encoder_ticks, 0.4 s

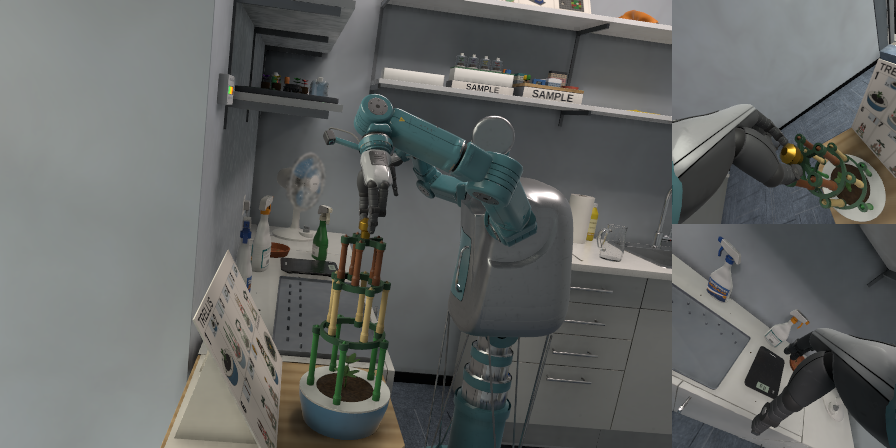R joints 86 66 -36 132 81 -107 55, 410 -290 347, 0 0 -100, 100 0 0, 96, tips 15 -12 123, 21 106 124, 4 106 125. L joints 151 60 -129 65 69 -115 93, 434 622 407, 0 0 -100, 32 -95 0, 21, tips 15 -22 124, 15 -73 125, 6 -43 74. Torso joints 283. Base. Camera 431 1641 607, 6 -98 -20, -99 -8 12
3024,2797,1641,3545,2966,828,2676,96,15,-12,123,21,106,124,4,106,125,3766,2729,586,2792,2833,738,3110,21,15,-22,124,15,-73,125,6,-43,74,283,0,0,2048

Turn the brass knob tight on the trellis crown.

3024,2797,1641,3545,2966,828,2676,96,15,-12,123,21,106,124,4,106,125,3770,2737,589,2803,2830,743,3100,11,15,-29,124,15,-65,125,6,-43,74,283,0,0,2048
